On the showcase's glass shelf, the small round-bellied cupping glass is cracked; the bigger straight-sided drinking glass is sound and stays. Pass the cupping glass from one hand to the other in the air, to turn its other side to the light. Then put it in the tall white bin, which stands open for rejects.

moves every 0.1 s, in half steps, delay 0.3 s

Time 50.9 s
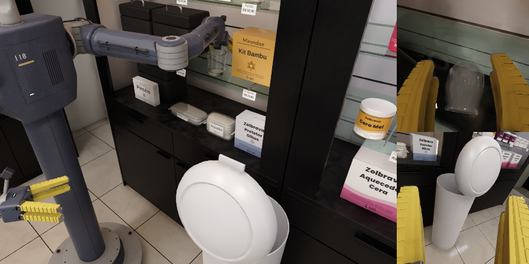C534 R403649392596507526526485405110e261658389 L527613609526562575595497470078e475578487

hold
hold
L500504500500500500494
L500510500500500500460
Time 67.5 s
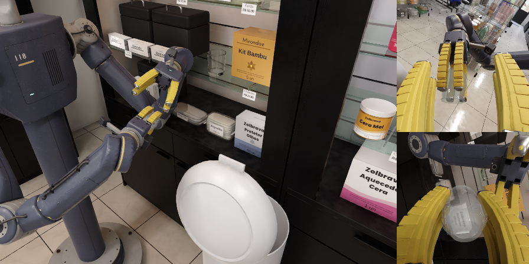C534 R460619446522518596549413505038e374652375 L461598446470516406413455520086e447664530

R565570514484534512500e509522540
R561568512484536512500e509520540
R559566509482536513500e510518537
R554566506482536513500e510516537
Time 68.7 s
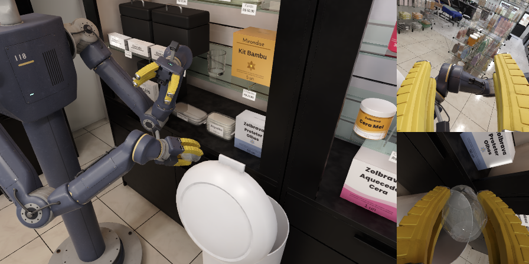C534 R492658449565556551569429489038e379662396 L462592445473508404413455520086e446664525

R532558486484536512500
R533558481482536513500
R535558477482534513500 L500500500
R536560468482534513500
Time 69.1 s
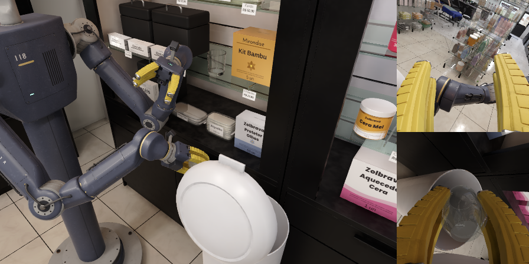C534 R500672446569567525572434479038e383665408 L462592445473508404413455520086e446664525

R537562463482534513500e534484540
R537560458484532512500e537478530
R536562454487528509500
R537562458489520505500
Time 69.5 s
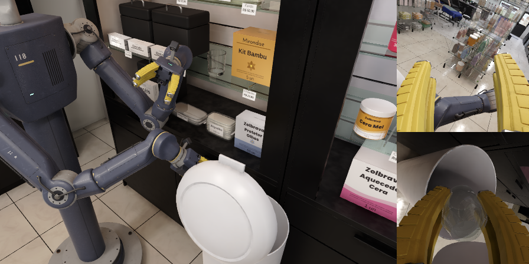C534 R506682442567575504572437471038e388664416 L462592445473508404413455520086e446664525

R536562464491514504500
R533562471
R532560479498504501500
R530558480
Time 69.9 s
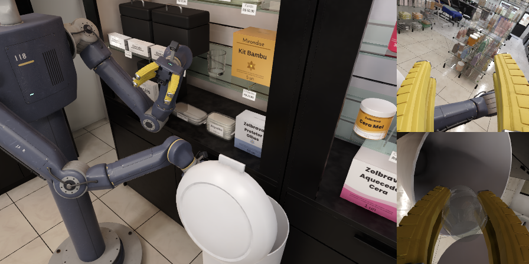C534 R515697432560579483570439463038e397657423 L462592445474508404413455520086e446664525

R531554485
R527548486
R520540490
R514526492
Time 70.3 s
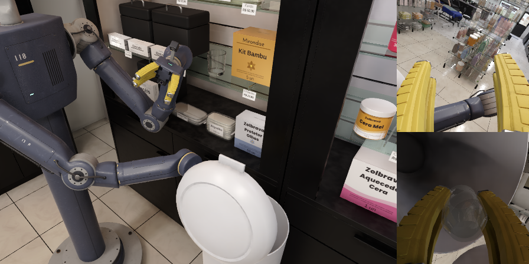C534 R521708428558579480570439462038e402652424 L462592445474508404413455520086e446664525

R508514494
R503508498
hold
hold
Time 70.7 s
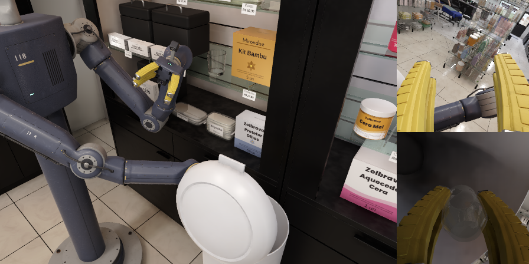C534 R526716426558579480569439462038e409644428 L462592445474508404413455520086e446664525

hold
R499500498500500500540
R499500498500500500540
R500500500500500500540
R502500499500500500540
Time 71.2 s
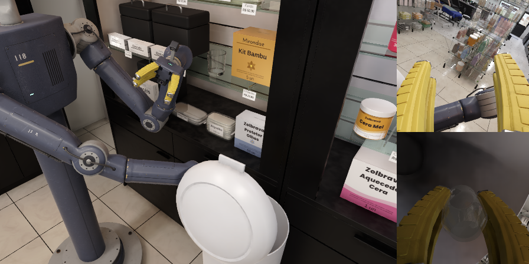C534 R526717426558579480570439462038e410643429 L462592445473508404413455520086e446664525

R500498500500500500540
R500500500
hold
hold
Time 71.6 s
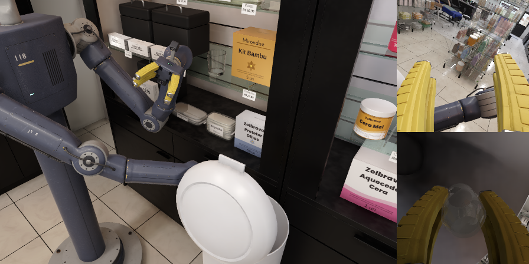C534 R526717426558579480570439462056e410643429 L462592445473508404413455520086e446664525

hold
hold
hold
hold
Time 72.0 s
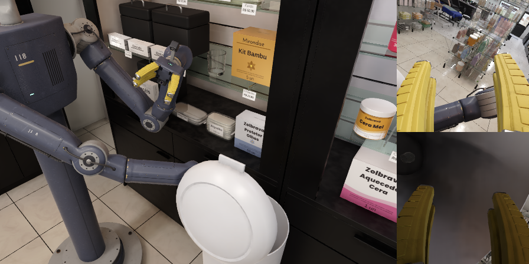C534 R526717426558579480569439462080e410643429 L462592445473508404413455520086e446664525

hold
hold
hold
hold
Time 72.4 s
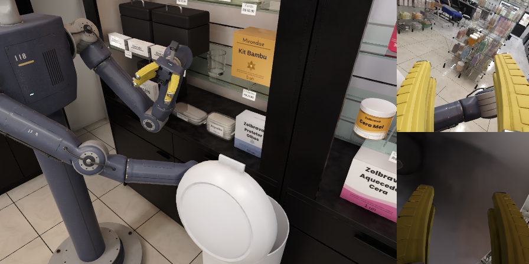C534 R526717426558579480569439462080e410643429 L462592445473508404413455520086e446664525

hold
hold
R497492502
R491480504e483520480
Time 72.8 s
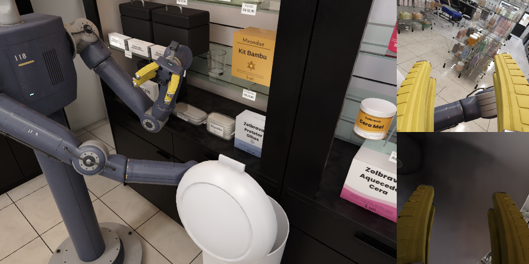C534 R526717426558579480569439462080e410643429 L462592445473508404413455520086e446664525

R483464507e472532471
R478452511
R471438514
R467428516
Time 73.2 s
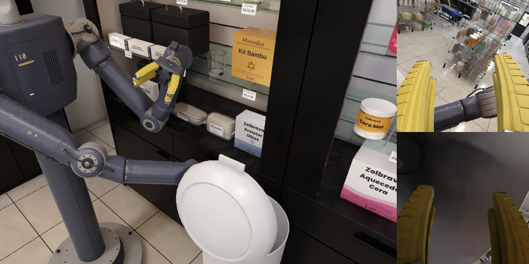C534 R525715426558579480569439462080e408645427 L462592445473508404413455520086e446664525

R465424516e467532489
R461426518e469528495
R449432522499500498500e464534502
R440438529500498497500e455542510
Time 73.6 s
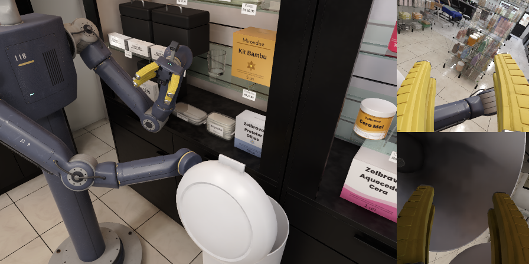C534 R519703429558579481569439462080e400654423 L462592445473508404413455520086e446664525

R427448536500496497500e442552530
R415458532499494496500e430560546
R403468526499494496500e421560538
R398476520499492496500
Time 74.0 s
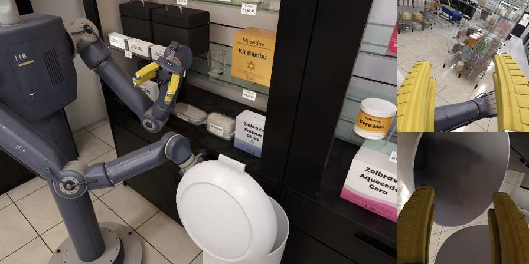C534 R509689434560578481569438462080e392661423 L462592445473508404413455520086e446664525

R405484512499492496500e419548522
R418490506500492497500e426540531
R440496502e446528527
R461498501500498500500e466516515
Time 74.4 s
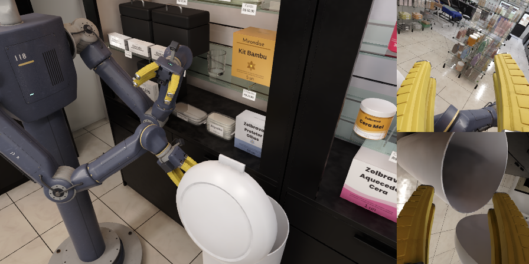C534 R490681440564576484568435466080e377673429 L462592445473508404413455520086e446664525

R483500500
hold
hold
hold
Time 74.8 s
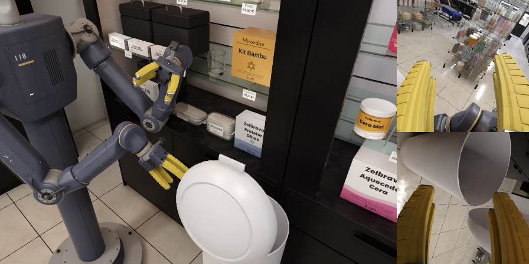C534 R476679440566574487568434469080e365679433 L462592445473508404413455520086e446664525

hold
hold
hold
hold
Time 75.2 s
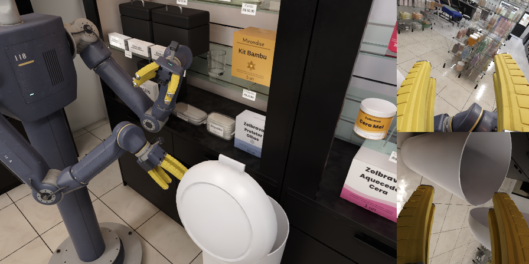C534 R476680440565575487569434469080e364680434 L462592445473508404413455520086e446664525

hold
hold
hold
hold
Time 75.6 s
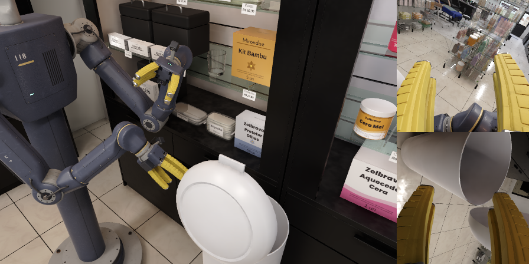C534 R476680440565575487569434469080e364680434 L462592445473508404413455520086e446664525

done
